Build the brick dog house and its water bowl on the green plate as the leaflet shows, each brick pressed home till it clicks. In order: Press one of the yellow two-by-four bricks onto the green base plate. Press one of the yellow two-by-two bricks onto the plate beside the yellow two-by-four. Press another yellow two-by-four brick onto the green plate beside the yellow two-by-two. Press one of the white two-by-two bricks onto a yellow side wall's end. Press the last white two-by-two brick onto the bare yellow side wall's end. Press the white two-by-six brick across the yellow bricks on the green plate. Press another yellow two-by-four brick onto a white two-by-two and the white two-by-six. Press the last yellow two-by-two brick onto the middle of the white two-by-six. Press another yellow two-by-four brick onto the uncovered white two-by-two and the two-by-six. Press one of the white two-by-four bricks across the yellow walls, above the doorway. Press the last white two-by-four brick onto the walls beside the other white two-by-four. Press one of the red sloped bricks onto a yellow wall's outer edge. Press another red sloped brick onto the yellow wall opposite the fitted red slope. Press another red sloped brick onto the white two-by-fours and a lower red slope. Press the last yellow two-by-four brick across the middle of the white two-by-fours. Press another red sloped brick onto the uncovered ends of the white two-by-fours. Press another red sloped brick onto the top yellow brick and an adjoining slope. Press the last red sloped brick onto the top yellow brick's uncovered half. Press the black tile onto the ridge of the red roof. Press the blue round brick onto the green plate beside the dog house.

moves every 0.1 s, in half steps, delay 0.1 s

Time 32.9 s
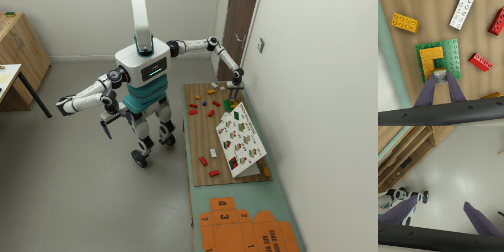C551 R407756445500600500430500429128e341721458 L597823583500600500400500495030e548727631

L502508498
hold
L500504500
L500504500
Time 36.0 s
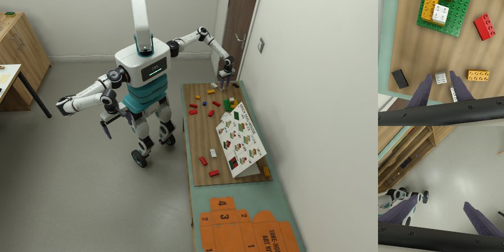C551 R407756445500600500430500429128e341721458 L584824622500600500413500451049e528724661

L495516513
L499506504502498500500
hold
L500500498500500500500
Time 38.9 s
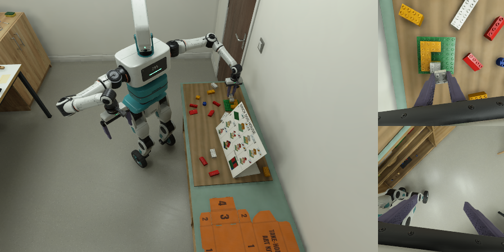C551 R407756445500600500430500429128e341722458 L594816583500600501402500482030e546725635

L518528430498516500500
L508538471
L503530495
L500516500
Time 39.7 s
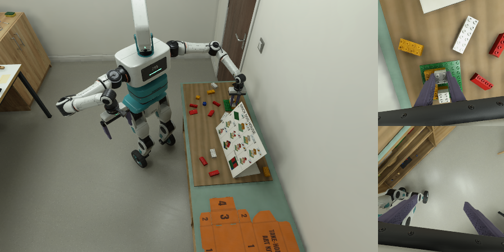C551 R407756445500600500430500429128e341721458 L599824567500600500400500494030e551729619

L500502500500502500500
L500506500
L500506500
L500504500
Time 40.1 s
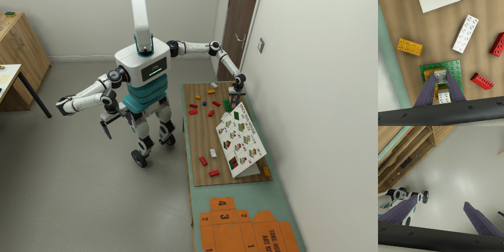C551 R407756445500600500430500429128e341721458 L599824567500600500400500495030e551729619

L502504500
L502504500
L502510500
L500516500
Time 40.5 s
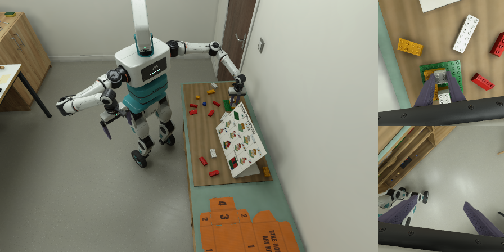C551 R407756445500600500430500429128e341721458 L599825567500600500400500495030e551730618

L500520500
L500522500
hold
hold
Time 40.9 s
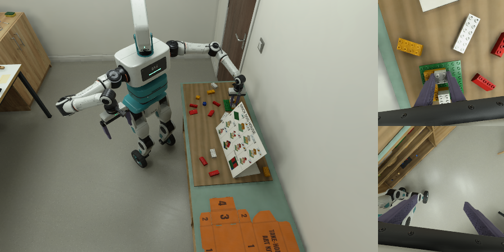C551 R407756445500600500430500429128e341721458 L599825567500600500400500495030e551730617

hold
L500512500
L500504500500500500513
L500502500
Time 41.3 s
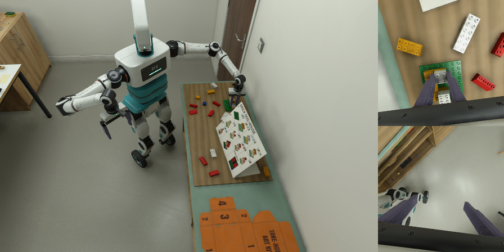C551 R407756445500600500430500429128e341721458 L599825567500600500400500495030e551730618

hold
L500500500
L500494500
L500472500
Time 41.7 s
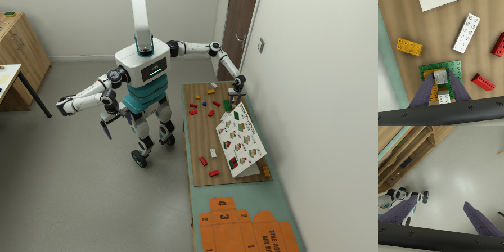C551 R407756445500600500430500429128e341721458 L599825567500600500400500495043e551730618

L497448495500502500506
L479446473500516500500
L462460447502530500500
L449494428502540500500e507488465
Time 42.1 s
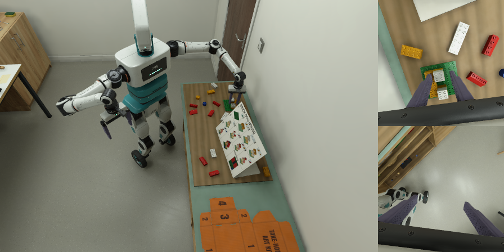C551 R407756445500600500430500429128e341721458 L596816563500600500400500503049e551727620

L443526421500546502500
L443540421500548502500
L445542428500546500500
L462538447500532500500
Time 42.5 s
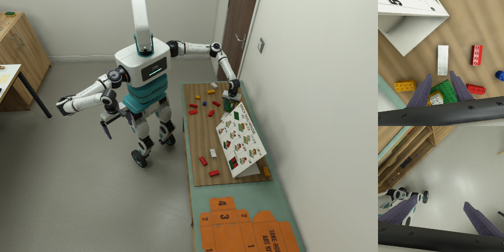C551 R407756445500600500430500429128e341721458 L582822544500600501409500541049e553728608

L479532473498518500500
L492518490
L498506498
hold
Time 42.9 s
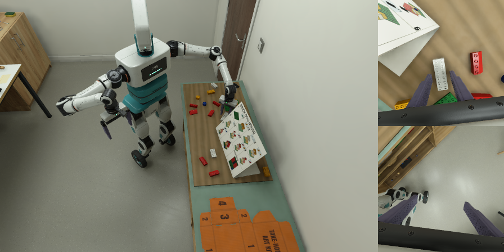C551 R408756445500600500430500429128e341721458 L579826541500600500413500549049e553730605

L500500500
L500502500
L502512502
L502522502
L500524502
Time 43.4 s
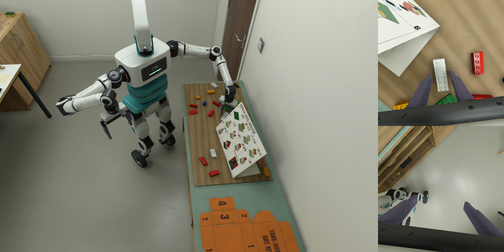C551 R407756445500600500430500429128e341721458 L579828541500600500412500548049e553730604

L500520500502500500460
L500512500500500500460
L500504500500500500460
hold
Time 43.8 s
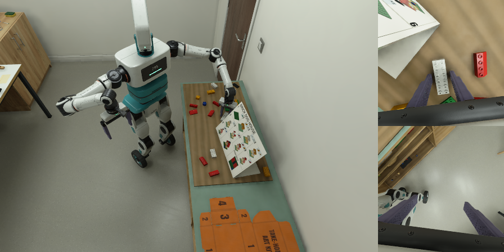C551 R407756445500600500430500429128e341721458 L579832541500600500412500548037e552733603

L500500500500500500463
hold
hold
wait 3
L500468500
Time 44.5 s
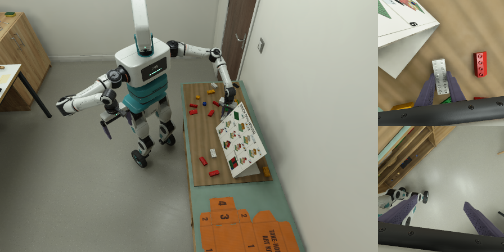C551 R407756445500600500430500429128e341721458 L579832541500600500412500548030e552733603

L502432500
L507400507500492500500
L514392519500484500500
L541418551502474502500
